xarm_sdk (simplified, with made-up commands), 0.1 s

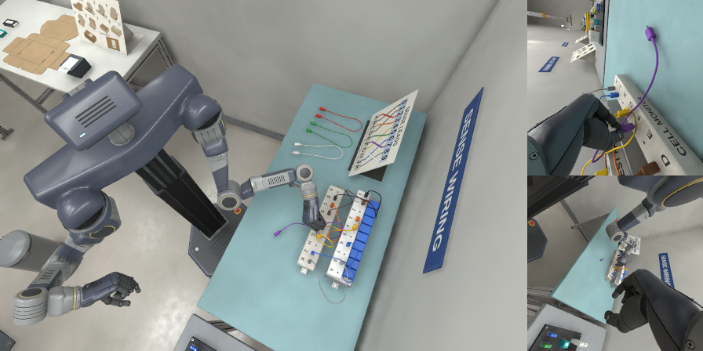R 280 -304 347, 56 10 -82, -18 98 0, 14, tips 15 26 124, 15 68 125, 6 43 74, -10 40 66, -22 39 59. L 505 311 84, 69 19 -70, -28 96 -1, 0, tips 15 -36 125, 16 -52 126, 7 -43 72, -10 -41 64, -22 -39 57. Base. Camera 664 17 1222, -39 23 -89, 69 71 -12
right.set_servo_cartesian([280.0, -304.4, 347.3, 180.0, 35.0, -169.8])
right.set_gripper_position(127)
right.move_thumb(15.1, 26.3, 124.3)
right.move_index(15.5, 67.9, 125.3)
right.move_middle(6.1, 43.3, 74.2)
right.move_ring(-9.6, 40.5, 66.0)
right.move_little(-21.6, 39.2, 59.5)
left.set_servo_cartesian([504.9, 310.9, 84.3, -179.5, 45.4, -163.7])
left.set_gripper_position(0)
left.move_thumb(14.7, -36.0, 124.8)
left.move_index(16.5, -52.0, 125.7)
left.move_middle(6.6, -43.5, 71.7)
left.move_ring(-9.7, -40.5, 63.7)
left.move_little(-21.6, -39.4, 57.4)
base.move(0.0, 0.0, 0.0)

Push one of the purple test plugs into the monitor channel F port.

right.set_servo_cartesian([280.7, -304.0, 347.3, 180.0, 34.9, -169.8])
right.set_gripper_position(125)
right.move_thumb(15.3, 25.9, 124.2)
right.move_index(15.4, 67.6, 125.1)
right.move_middle(6.1, 43.2, 74.2)
right.move_ring(-9.7, 40.4, 65.7)
right.move_little(-21.1, 39.3, 59.1)
left.set_servo_cartesian([503.7, 313.6, 74.2, -179.9, 44.9, -163.9])
left.move_thumb(15.7, -50.0, 119.8)
left.move_index(18.5, -39.0, 120.7)
left.move_middle(6.6, -43.4, 70.6)
left.move_ring(-9.8, -40.6, 62.5)
left.move_little(-20.6, -39.4, 56.0)
base.move(0.2, 0.1, 0.0)
